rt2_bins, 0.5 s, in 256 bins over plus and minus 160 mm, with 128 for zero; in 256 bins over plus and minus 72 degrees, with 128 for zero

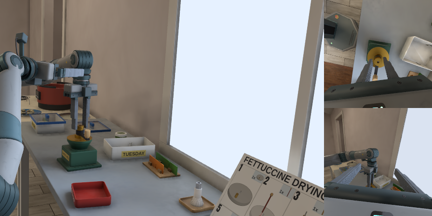R 533 -122 395, 61 79 -7, 79 -61 -5, 128. L 619 60 160, 0 0 -100, 86 52 0, 40. Base. Camera 437 -1352 514, 34 92 -18, 94 -33 7

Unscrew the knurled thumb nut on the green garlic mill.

0 128 128 128 128 128 128 0 128 128 128 128 128 160 255 128 128 128
